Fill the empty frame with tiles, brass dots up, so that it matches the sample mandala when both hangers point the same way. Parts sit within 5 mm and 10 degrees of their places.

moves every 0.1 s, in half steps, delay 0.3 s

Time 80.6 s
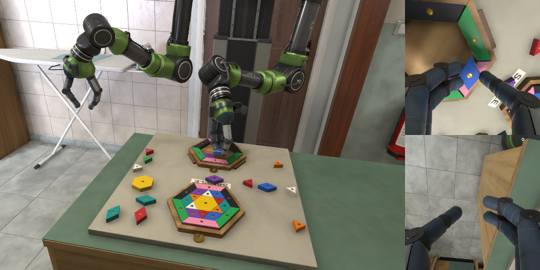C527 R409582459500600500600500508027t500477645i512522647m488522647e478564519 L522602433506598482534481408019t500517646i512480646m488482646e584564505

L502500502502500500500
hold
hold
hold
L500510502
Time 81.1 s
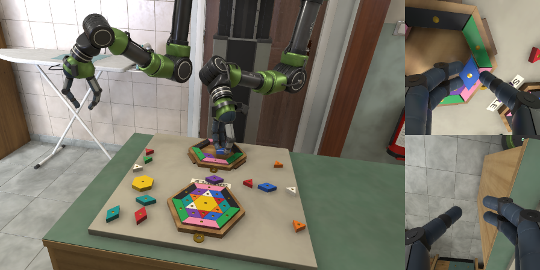C527 R409582459500600500600500508027t500477645i512522647m488522647e478564519 L522603433507598482535480409020t500518645i512480647m488481646e584564505

L500520502500502500500
L500524502
L502520500
hold
hold
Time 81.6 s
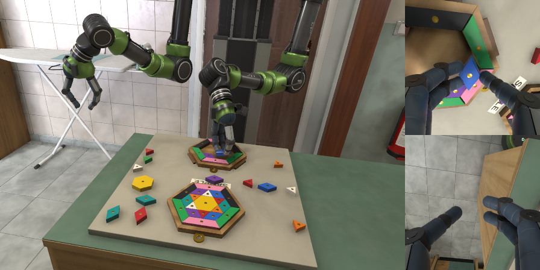C527 R409582459500600500600500508027t500477645i512522647m488522647e478564519 L522605433507598482535481408020t500518645i512480647m488481646e584564506

L502500502
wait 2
Rt500497500i500503500m500503500 L500500502t500498500i500502500m500502500
Lt500501500i500501500m500501500
L500502502t500502500i500499500m500498500
L502502502t500503500i500497500m500497500
Lt500503500i500496500m500496500
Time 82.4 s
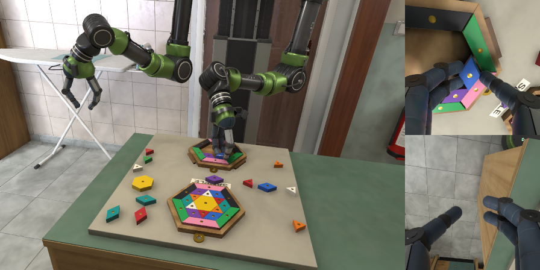C527 R409582459500600500600500508030t500476645i512523647m488523647e478564519 L522607433507598482535481408021t500518646i512480647m488481647e585564506

L503498497t500504500
L505498495i500499500
R504498499 L507498492
R515502486500494500500 L505498493t500501500
R532506467500488500500 L505498495
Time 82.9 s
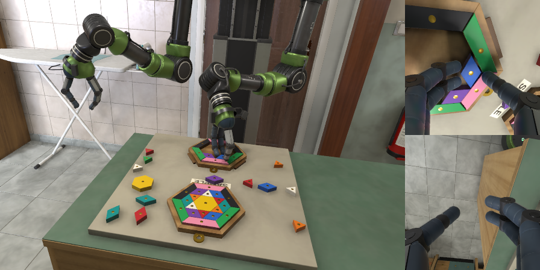C527 R409582459500600500600500508033t500474645i512525647m488525647e478564519 L522607433507598482535481408029t500523646i512476647m488477647e585564506

R559512434500476500500 L502494500
R584518404500468500500 L502488502
R600522384498460500500 L501480504
R607524379498458500500 L505474503500500502500
R606524377498456500500 L523470501501494504500
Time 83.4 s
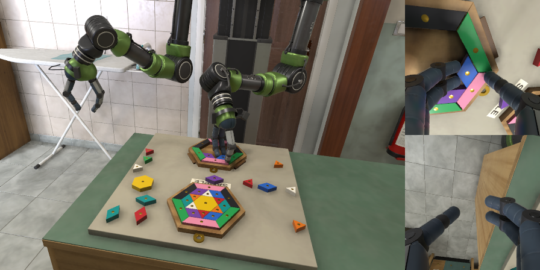C527 R415584452500600500599500516033t500474645i512525647m488525647e478564518 L523607431507598482535481408030t500524646i512476647m488477647e584564505

R607526379500456498500 L549468498503486503500
R606528377500456498500 L589456493506476507500
R607532379498458498500 L625446489508466509500
R607536379498458498500 L649436488510458510500
R607538379498458500500 L661436490512454510500
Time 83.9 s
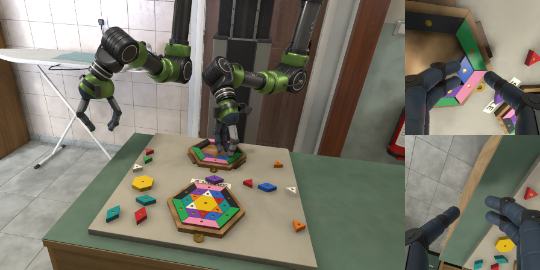C527 R436589427500600501590500545033t500474645i512525647m488525647e479563510 L527601431506598483539482410030t500524646i512476647m488477647e587564506

R605540379498458500500 L665440489512454510500
R603540379498458498500 L667448488512452508500
R599540382498458498500 L663454489511454506500
R593538392498462498500 L651460490513456503500
R574530414498470498500 L621468492511466502500
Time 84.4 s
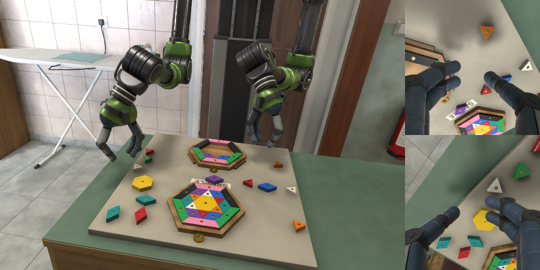C527 R457597402499600501573500569033t500474645i512525647m488525647e481559496 L557589429502600492564493424030t500524646i512476647m488477647e594565512

R552520440498478498500 L587478493506476501500
R528510467 L549488498504486499500
hold
hold
hold
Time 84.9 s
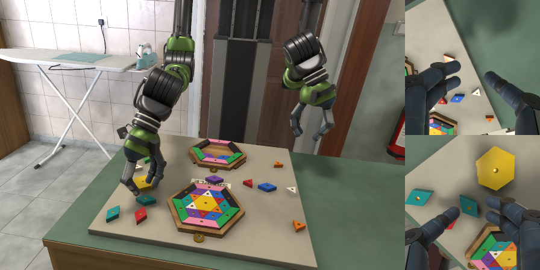C527 R472604384500600501556499583033t500474645i512525647m488525647e484554484 L582583427499600499581500441030t500524646i512476647m488477647e593565511

hold
hold
L500498502
R498498502
hold
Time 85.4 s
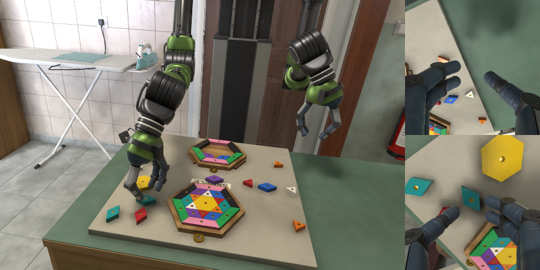C527 R474604382500600500554500584033t500474645i512525647m488525647e484554483 L584582426500600500583500444030t500524646i512476647m488477647e593565510

hold
R498498502
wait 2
R498514500
R498528500
R498536500
R500530500
R500518502
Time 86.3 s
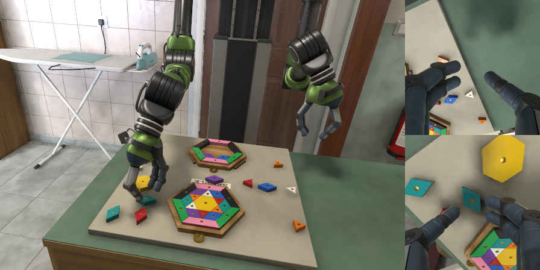C527 R473605382500600500554500584033t500474645i512525647m488525647e484554483 L584582426500600500583500444030t500524646i512476647m488477647e593565510

R500508502
hold
hold
hold
Rt500505500i500494500m500495500
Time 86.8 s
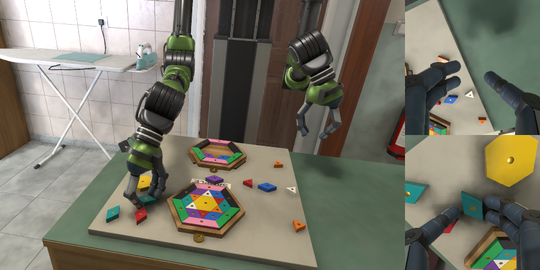C527 R473610382500600500554500584033t500474645i512525647m488525647e484554483 L584582426500600500583500444030t500524646i512476647m488477647e593565510

hold
Rt500505500i500494500m500495500
Rt500505500i500494500m500495500
Rt500500501i500494500m500495500
Rt500502499i500498499m500498499
Rt500505498i500496498m500497499
Rt500508497i500495498m500496498
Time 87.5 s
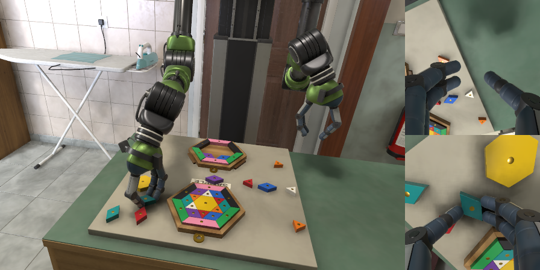C527 R473610382500600500554500584023t500479646i512519647m488520647e484554483 L584582426500600500583500444030t500524646i512476647m488477647e593565510

R500494502i500495498
R500486502t500507498i500494498m500495498
R500474502
R500462502
R501460506496510501500
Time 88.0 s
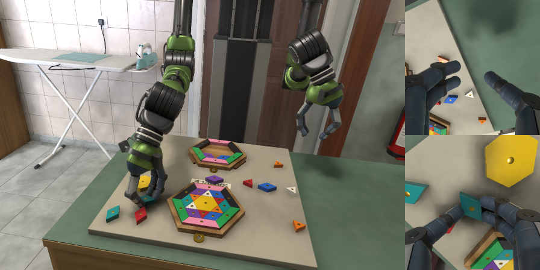C527 R473610382500600500554500584021t500480645i512518647m488519646e484554483 L584582426500600500583500444030t500524646i512476647m488477647e593565510

R507468513492526502500
R514480528484552501500
R522486544475582497500
R528488555468604493500
R532488561463618488500
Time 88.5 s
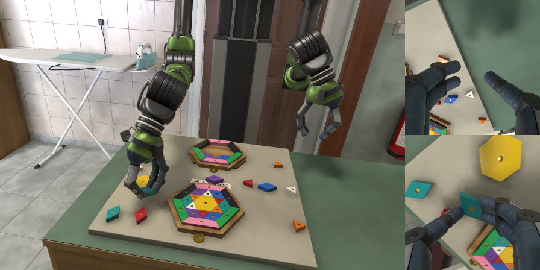C527 R474603383499600496564503577021t500480645i512518647m488519646e485555485 L584582426500600500583500444030t500524646i512476647m488477647e593565510

R532490561459622480500
R532492561460622474500
R530492561460620466500
R530494561461618459500
R530494561459614452500
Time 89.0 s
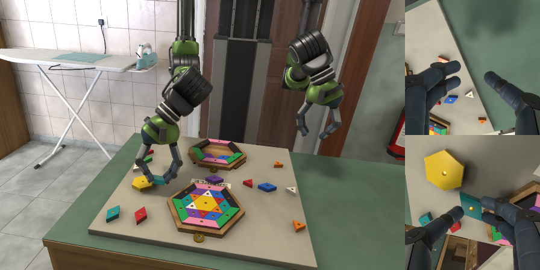C527 R480602393497597474598507516021t500480645i512518647m488519646e488559494 L585582426500600500583500444030t500524646i512476647m488477647e593565510

R530496561459610445500
R530500563462606437500
R532502563464604430500
R532502563471604424500
R532502563481604422500
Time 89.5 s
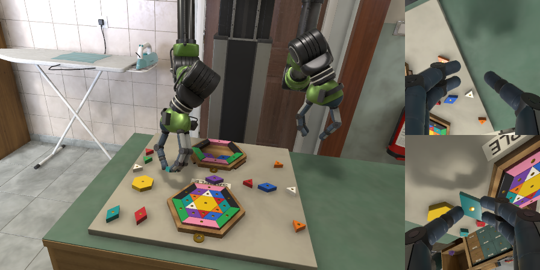C527 R486600404495586449577471443021t500480645i512518647m488519646e488562505 L584582426500600500583500444030t500524646i512476647m488477647e593565510

R532500561493604420500
R534500560505604419500
R533500558516604423500
R535500556526606429500
R534500554533608436500
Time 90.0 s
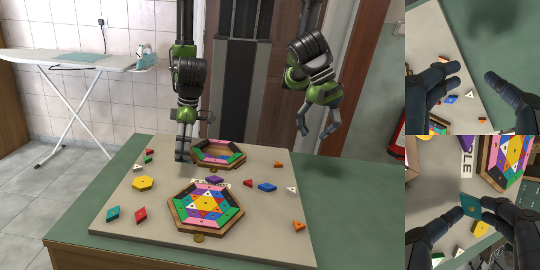C527 R492600416494579439497438421021t500480645i512518647m488519646e485564519 L584582426500600500583500444030t500524646i512476647m488477647e593565510

R534500554539610444500
R533500556541614454500
R533502556543618462500
R535502556541622473500
R535504556539624483500
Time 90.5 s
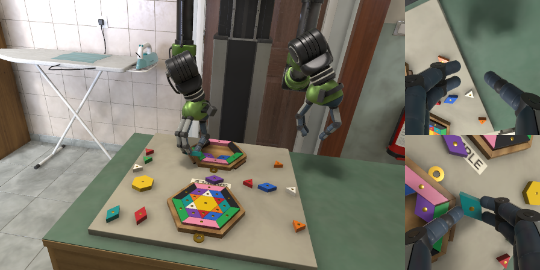C527 R499601429493593463416475453021t500480645i512518647m488519646e485565525 L584582426500600500583500444030t500524646i512476647m488477647e593565510

R535504556536622494500
R534504552531618503500
R530502545524602509500
R524502534517576511500
R515500523510548508500
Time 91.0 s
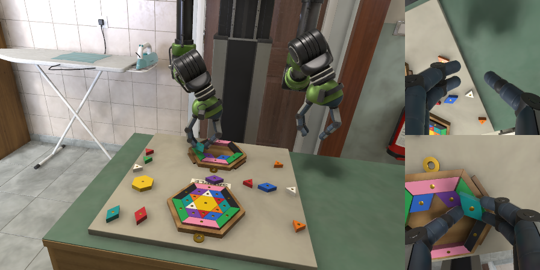C527 R506602441487599499406488531021t500480645i512518647m488519646e484565530 L584582426500600500583500444030t500524646i512476647m488477647e593565510

R507500513
R501500506502510502500
hold
hold
R500498502
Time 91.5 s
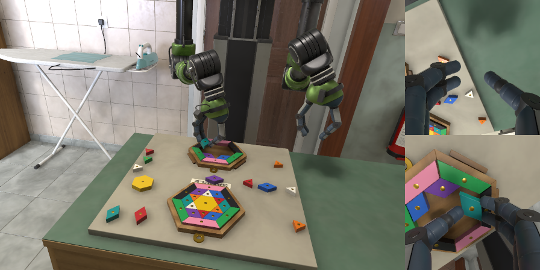C527 R509602445484598512423480560021t500480645i512518647m488519646e484565530 L584582426500600500583500444030t500524646i512476647m488477647e593565510

R500500502
R500508502500504500500
R500518502500506500500
R501522504
R500520502
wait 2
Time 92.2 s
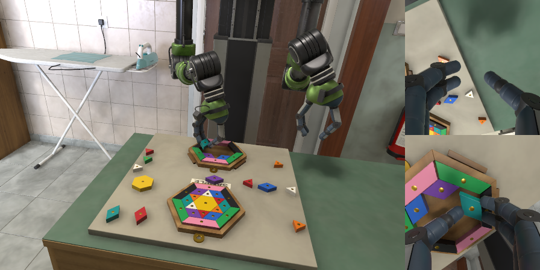C527 R509604445484598513424479562021t500480645i512518647m488519646e484565530 L584582426500600500583500444030t500524646i512476647m488477647e593565510

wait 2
R500500502t500503499i500497499m500498499
R500502502t500499500i500499500m500499500
Rt500498500i500502500m500501500
R500502502t500497500i500503500m500503500
R498500502t500497500i500504500m500504500
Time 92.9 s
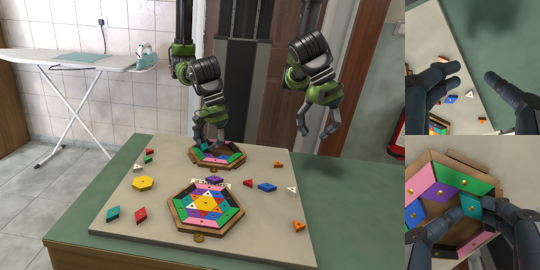C527 R509606445484598513425479563022t500480645i512518647m488519646e484565531 L584582426500600500583500444030t500524646i512476647m488477647e593565510

R497498503t500498500i500504500
R493498504
R491498504
R489498504
R488498503
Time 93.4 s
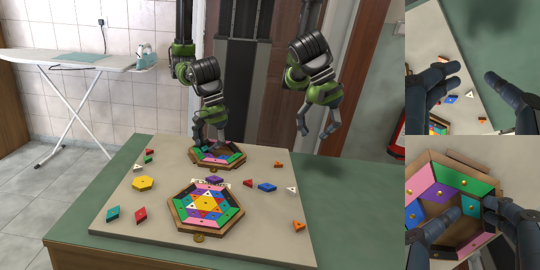C527 R509607445484598513425479563030t500476645i512523647m488523647e483565531 L584582426500600500583500444030t500524646i512476647m488477647e593565510

hold
hold
R498494502
R500490502
R502482502
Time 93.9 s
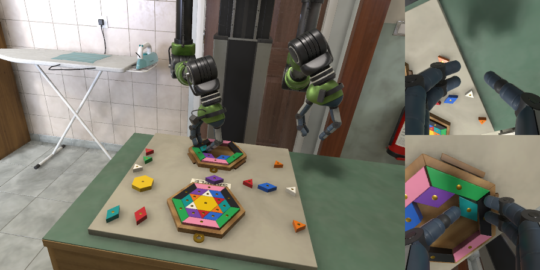C527 R507607446484598513425479563031t500476645i512524647m488523647e483565532 L584582426500600500583500444030t500524646i512476647m488477647e593565510

R500478498
R488478482500498498500
R473484459499496496500
R446488422499490494500
R425492389496484493500
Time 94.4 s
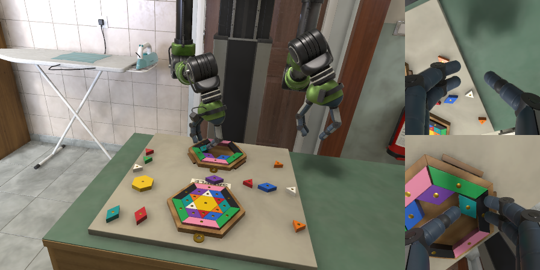C527 R506604445484598513425479563031t500476645i512524647m488523647e484565531 L584582426500600500583500444030t500524646i512476647m488477647e593565510

R408490367496482491500
R402492358494480489500
R401492354494480489500
R401494356494480489500
R401498356492480491500
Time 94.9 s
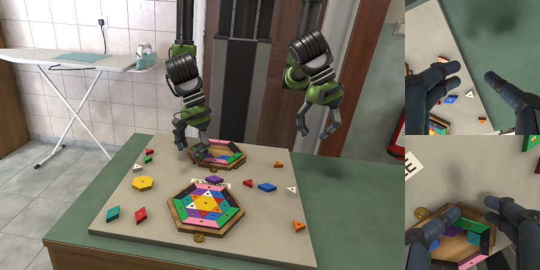C527 R494602426488599511419484556031t500476645i512524647m488523647e485564517 L584582426500600500583500444030t500524646i512476647m488477647e593565510

R401502356492480491500
R401506356492480491500
R402508358492480490500
R410506370492482491500
R422506388492484493500
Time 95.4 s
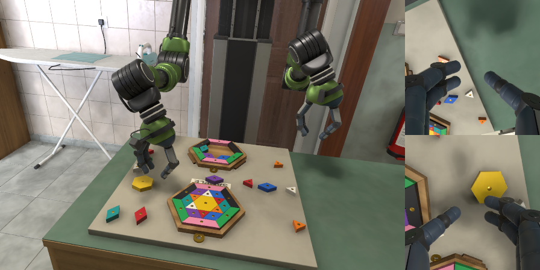C527 R472602393495600505410493543031t500476645i512524647m488523647e476553482 L584582426500600500583500444030t500524646i512476647m488477647e593565510

R444504420493488495500
R464502448
R485500477496496499500
R494498491
hold
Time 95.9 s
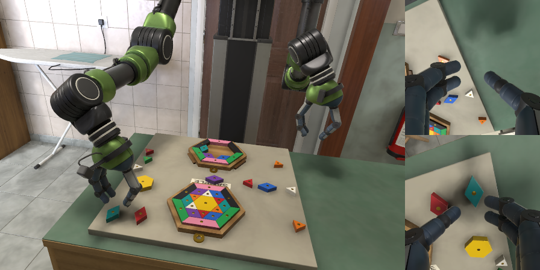C527 R457604371500600501406499534031t500476645i512524647m488523647e464531458 L584582426500600500583500444030t500524646i512476647m488477647e593565510

hold
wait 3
R503496503
hold
hold
R503498503
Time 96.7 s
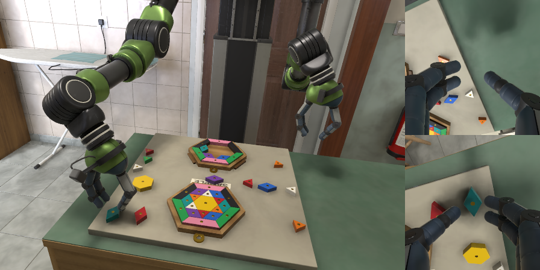C527 R456604370500600500406500533031t500476645i512524647m488523647e463529457 L584582426500600500583500444030t500524646i512476647m488477647e593565510

hold
hold
R502514502
R502530502
R502536502
R502530502
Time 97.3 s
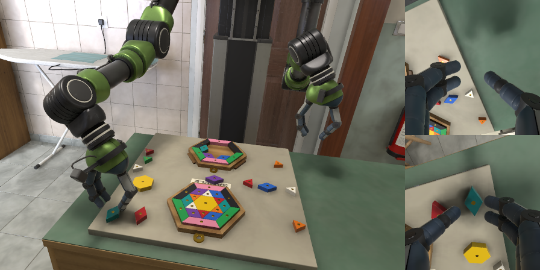C527 R456605370500600500406500533031t500476645i512524647m488523647e464529457 L584582426500600500583500444030t500524646i512476647m488477647e593565510

R503518503
hold
hold
hold
Rt500504500i500495499m500496500
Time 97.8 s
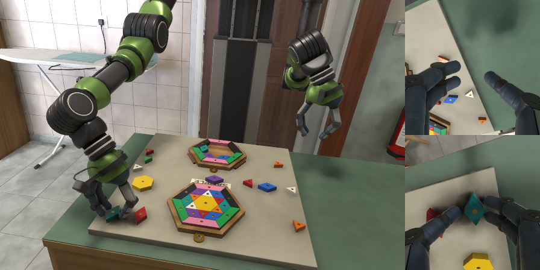C527 R457610369500600500406500533031t500476645i512524647m488523647e463525454 L584582426500600500583500444030t500524646i512476647m488477647e593565510

Rt500505500i500494499m500495500
Ri500494500m500495500
Rt500505500i500495500m500495500
Rt500500501i500499500m500495500
Rt500502499i500498499m500498499
Rt500506497i500496498m500497498
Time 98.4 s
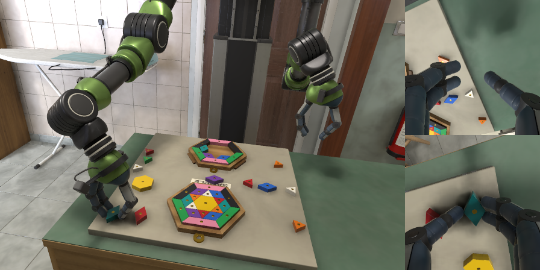C527 R457611369500600500406500533022t500480646i512518647m488519647e463525454 L584582426500600500583500444030t500524646i512476647m488477647e593565510

Rt500507497i500495498m500496498
R501496504t500507498
R501488504m500495499
R501478504
R501466504
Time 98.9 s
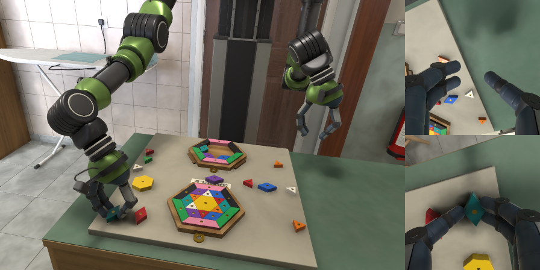C527 R457611369500600500406500533020t500481645i512518646m488518646e463525454 L584582426500600500583500444030t500524646i512476647m488477647e593565510

R503458505
R511464514500498498500
R527476531
R555486558501496496500
R582488587501494494500
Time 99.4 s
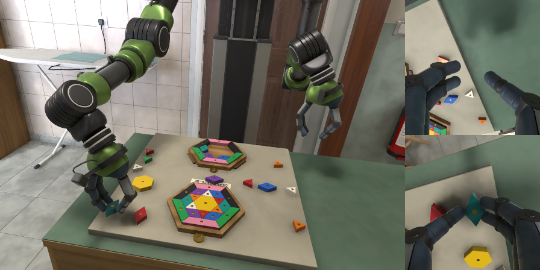C527 R457605370500600500406500533020t500481645i512518646m488518647e464528456 L584582426500600500583500444030t500524646i512476647m488477647e593565510

R603488607498492492500
R614488619498492492500
R618488622498492490500
R618488622500492490500
R618492622500490490500
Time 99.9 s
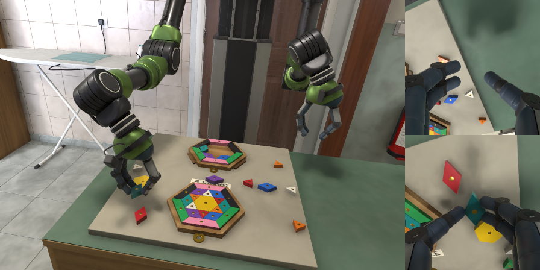C527 R473602386504600499404504529020t500481645i512518646m488518647e473549476 L584582426500600500583500444030t500524646i512476647m488477647e593565510

R618494622500490490500
R618500622500490490500
R618502622500492490500
R618504622498492490500
R617506622498492490500
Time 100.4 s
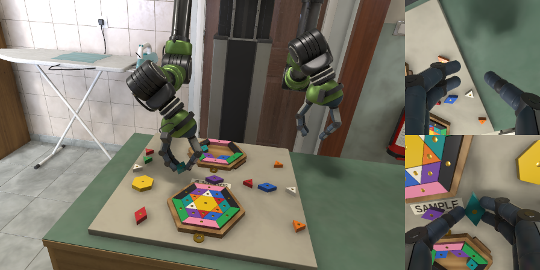C527 R497601410510599498403510523020t500481645i512518646m488518647e482561500 L584582426500600500583500444030t500524646i512476647m488477647e593565510

R613506617498492490500
R606506610498492490500
R585504588498494492500
R559502565499494494500
R532500536
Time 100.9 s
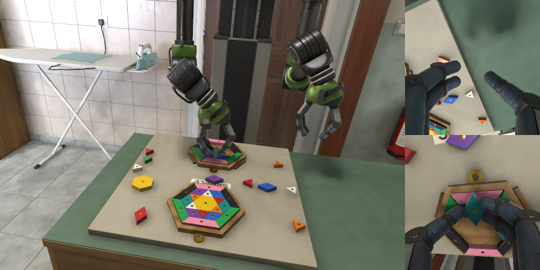C527 R521602434516599497403516517020t500481645i512518646m488518647e485565523 L584582426500600500583500444030t500524646i512476647m488477647e593565510

hold
R506500507502500498500
hold
hold
hold
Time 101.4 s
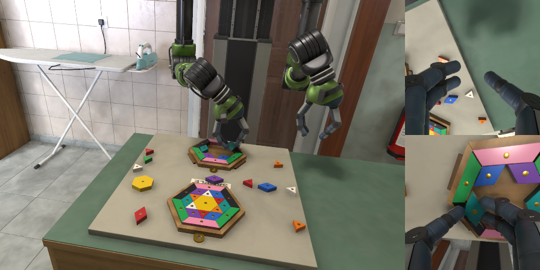C527 R529602442518598497403518514020t500481645i512518646m488518647e484565529 L584582426500600500583500444030t500524646i512476647m488477647e593565510

hold
hold
R498500500
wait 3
R500512500498502500500
R502522500498504500500
R502526500
R502520502t500505499m500494498
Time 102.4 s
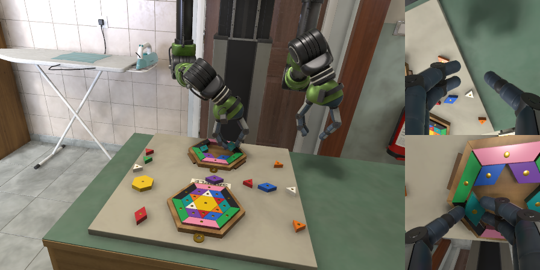C527 R529602442519598498403519515020t500481645i512518646m488518647e484565529 L584582426500600500583500444030t500524646i512476647m488477647e593565510

R500512502
hold
hold
hold
R500500502t500504499i500497500m500496499
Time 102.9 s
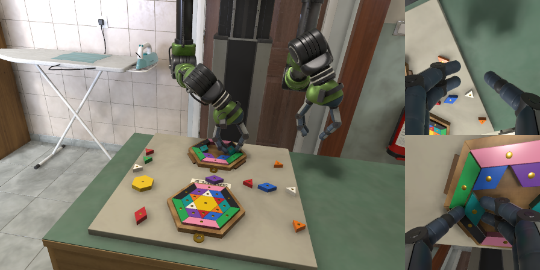C527 R529607442519598497403519516020t500481645i512518646m488518646e484565530 L584582426500600500583500444030t500524646i512476647m488477647e593565510

R500502500t500501500i500499500m500499500
Rt500499500i500501500m500501500
R500502500t500498500i500502500m500502500
R500500502t500497500i500503500m500503500
R502500502t500497500m500503500
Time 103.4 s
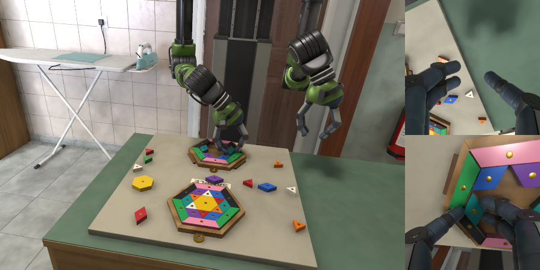C527 R529607441519598497403519516022t500480646i512518647m488519647e484565530 L584582426500600500583500444030t500524646i512476647m488477647e593565510

R507498503
R508498500
R508498500
R506498501i500501500
R502494502
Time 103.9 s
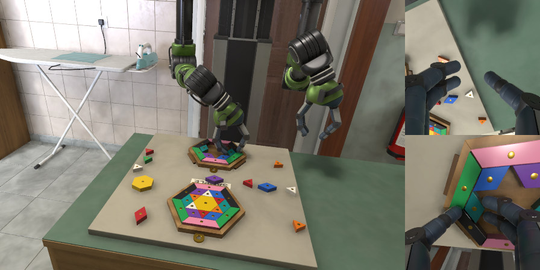C527 R530607441519598497403519516028t500477646i512521647m488522647e484565530 L584582426500600500583500444030t500524646i512476647m488477647e593565510

R500488502
R498480502
R498476498500504500500
R489476480502516502500
R478480456508536507500
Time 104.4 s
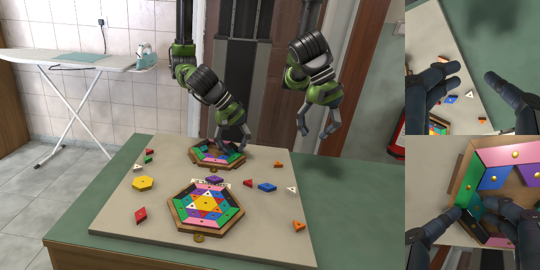C527 R531606441519598497403519516029t500477646i512522647m488522647e484565530 L584582426500600500583500444030t500524646i512476647m488477647e593565510

R458484411513568512500
R442488373516596517500
R433498353514612519500
R434506355511612520500
R448510384506590517500
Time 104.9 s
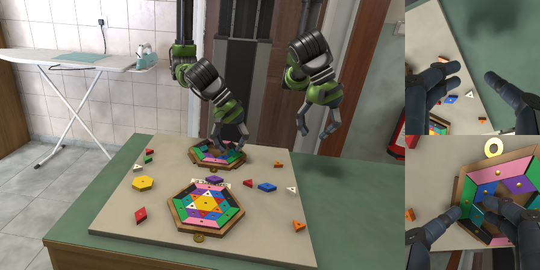C527 R525602430512599498412512546029t500476646i512522647m488522647e486564522 L584582426500600500583500444030t500524646i512476647m488477647e593565510

R464508418501564514500
R480504455500536508500
hold
R497500497498506502500
hold
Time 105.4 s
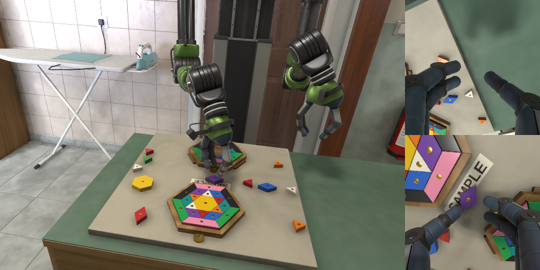C527 R514604407501600500453500588029t500476646i512522647m488522647e489562506 L584582426500600500583500444030t500524646i512476647m488477647e593565510

hold
hold
R498516502
R498532502500498500500
R497540503
R498532502
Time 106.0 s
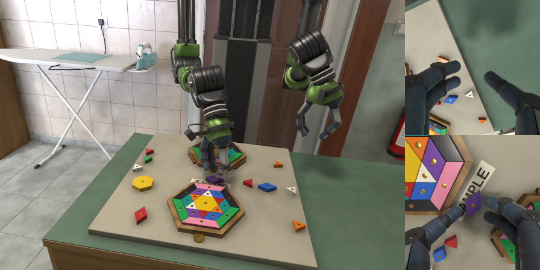C527 R514604406500600500455500589029t500476646i512522647m488522647e489562506 L584582426500600500583500444030t500524646i512476647m488477647e593565510

R498520502
hold
hold
hold
Rt500504500i500495500m500495500
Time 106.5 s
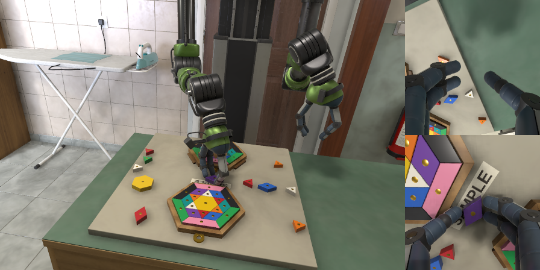C527 R514610406500600500454500589028t500477646i512522647m488522647e489562506 L584582426500600500583500444030t500524646i512476647m488477647e593565510

Rt500505500
Rt500505500i500495500m500495500
R500498502t500501499i500498499m500499499
Rt500504498i500496498m500496498
Rt500507497i500494498m500494498
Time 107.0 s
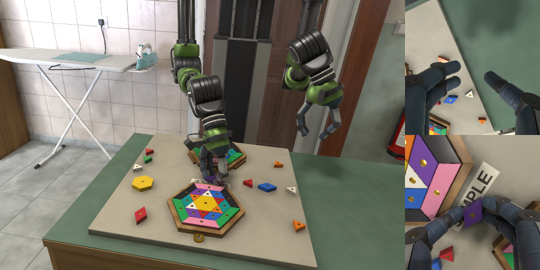C527 R514611406500600500454500589023t500480646i512519647m488519647e489562507 L584582426500600500583500444030t500524646i512476647m488477647e593565510

R500498502i500495499m500495499
R500490502
R500480502
R500466502i500495498m500495498
R499460504
R501462522502494502500
